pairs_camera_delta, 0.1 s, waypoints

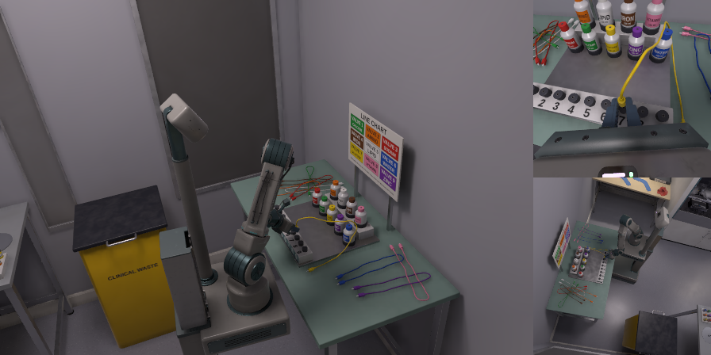R 123 221 1868, 63 35 70, 58 39 -72, 13. Base. Camera 1295, -9 -85 -53

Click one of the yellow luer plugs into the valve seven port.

position x=+1 y=+5 z=+2 rotation rx=-0.2 ry=-0.3 rz=+0.2 grip=-12
